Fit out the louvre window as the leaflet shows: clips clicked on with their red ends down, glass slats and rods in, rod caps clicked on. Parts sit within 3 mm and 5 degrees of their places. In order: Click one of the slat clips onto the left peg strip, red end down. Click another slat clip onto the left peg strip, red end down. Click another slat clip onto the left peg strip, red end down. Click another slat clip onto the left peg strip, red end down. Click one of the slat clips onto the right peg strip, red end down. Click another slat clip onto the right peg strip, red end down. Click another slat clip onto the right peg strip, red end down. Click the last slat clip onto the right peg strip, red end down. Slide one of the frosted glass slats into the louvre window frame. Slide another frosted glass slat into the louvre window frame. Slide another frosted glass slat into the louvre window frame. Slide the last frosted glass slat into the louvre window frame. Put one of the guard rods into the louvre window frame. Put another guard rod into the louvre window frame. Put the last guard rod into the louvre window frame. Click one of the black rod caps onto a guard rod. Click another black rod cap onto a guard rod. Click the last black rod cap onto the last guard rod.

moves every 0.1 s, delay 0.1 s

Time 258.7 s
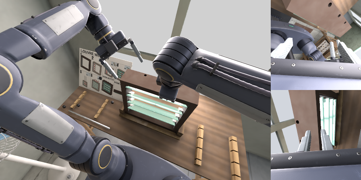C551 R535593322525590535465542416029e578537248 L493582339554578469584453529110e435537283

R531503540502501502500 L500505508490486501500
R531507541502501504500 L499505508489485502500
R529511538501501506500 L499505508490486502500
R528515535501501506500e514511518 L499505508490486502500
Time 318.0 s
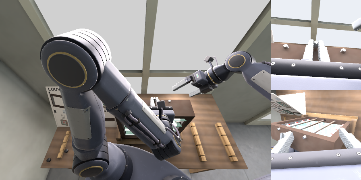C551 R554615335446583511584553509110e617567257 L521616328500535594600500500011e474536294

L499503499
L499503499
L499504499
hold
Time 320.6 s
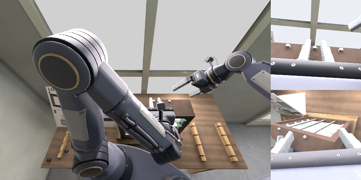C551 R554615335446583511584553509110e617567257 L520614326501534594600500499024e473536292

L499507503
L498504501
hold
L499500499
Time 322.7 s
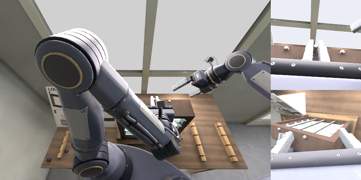C551 R554615335446583511584553509110e617567257 L520615328501534594600500499011e473536293

hold
hold
hold
L499501500499500501500
L500503500499500502500
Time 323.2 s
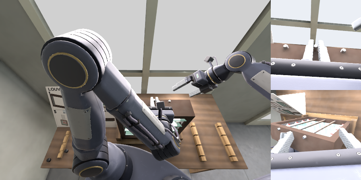C551 R554615335446583511584553509110e617567257 L520616328501534594600500499011e474536293

L500503499
L500503499500500501500
L500504499
L499504499
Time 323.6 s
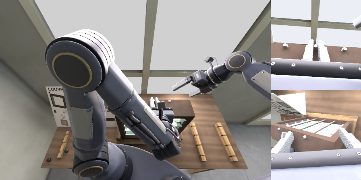C551 R554615335446583511584553509110e617567257 L521618328500535594600502499011e476537294

L499502499
hold
hold
L499502499500500500513
hold
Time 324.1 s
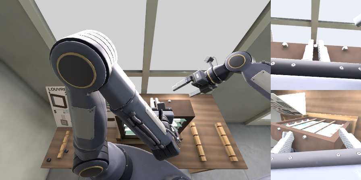C551 R554615335446583511584553509110e617567257 L521618328500534594600502499011e477537294

hold
hold
hold
hold
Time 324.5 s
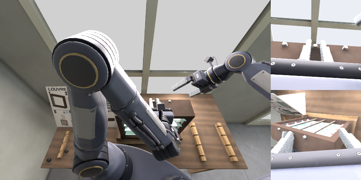C551 R554615335446583511584553509110e617567257 L521619328500534594600502499024e478537294

L499496498
L499491495
L499485491
L499482489
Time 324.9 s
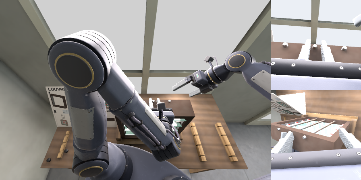C551 R554615335446583511584553509110e617567257 L521617327500534594600502499024e476537293

L499484491
L499492496
L499498499500500500500
hold
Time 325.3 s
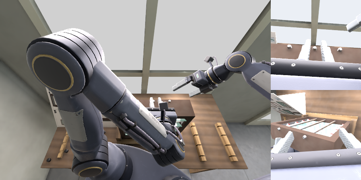C551 R554615335446583511584553509110e617567257 L521611324500535594600502499024e471535291

hold
L499506504500500499500
L498513509501499498500
L498514509
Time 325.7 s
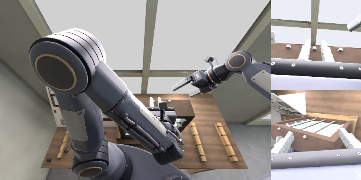C551 R554615335446583511584553509110e617567257 L521613325500535594600501499024e472535292

L499511507500500499500
L499506503
L498504500
L499502499
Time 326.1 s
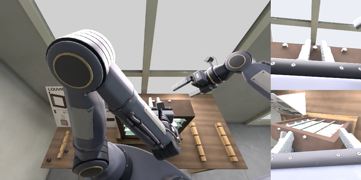C551 R554615335446583511584553509110e617567257 L520618328500534594600500500024e476537294

hold
hold
L499500499500500500476
hold
hold
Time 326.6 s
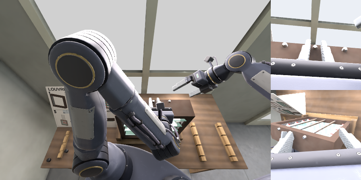C551 R554615335446583511584553509110e617567257 L520618328500534594600500500024e477537294

hold
hold
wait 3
L499495499
L499490499
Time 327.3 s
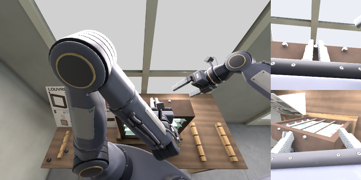C551 R554615335446583511584553509110e617567257 L520618328500534594600500500011e477537294

L499486499
L499486499
L499494499
L499503499
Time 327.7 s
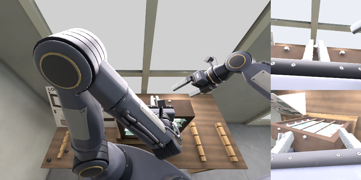C551 R554615335446583511584553509110e617567257 L520613328500535594600500500011e471536293

L499507499
L499506499
L499504499
hold
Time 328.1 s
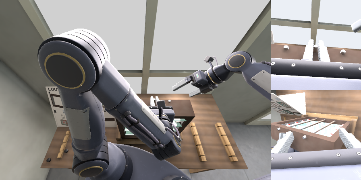C551 R554615335446583511584553509110e617567257 L520615328500534594600500500011e474536293

hold
hold
L499502500500500501500
L500503500499500502500
L500503499
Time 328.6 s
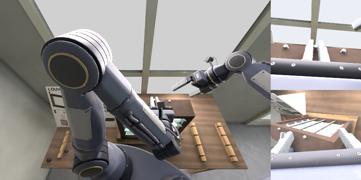C551 R554615335446583511584553509110e617567257 L521616328500534594600501500011e475536293

L499503499
L499504499
L499504499
hold
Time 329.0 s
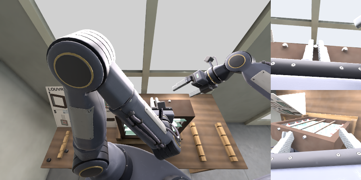C551 R554615335446583511584553509110e617567257 L520618328499535594600502500011e476537294

hold
hold
L499502499499500500513
hold
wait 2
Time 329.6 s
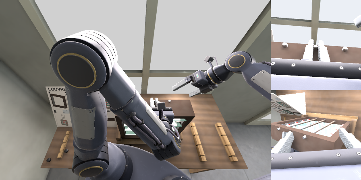C551 R554615335446583511584553509110e617567257 L521618328499534594600502500011e477537294

L499501500
hold
L499499499
L499494496
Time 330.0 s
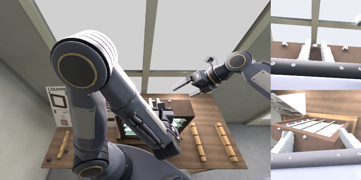C551 R554615335446583511584553509110e617567257 L521619328499535594600502500024e477537294

L499487493
L499482490
L499482490
L499488493
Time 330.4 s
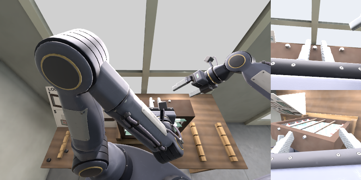C551 R554615335446583511584553509110e617567257 L521613325499535594600502500024e473536292

hold
hold
hold
L498507504501500499500
L498513508501499498500
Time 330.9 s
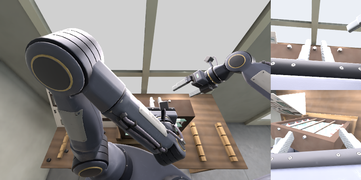C551 R554615335446583511584553509110e617567257 L521611324499535594600502500024e470535291

L499514509
L499510506
L498507503
L499504500
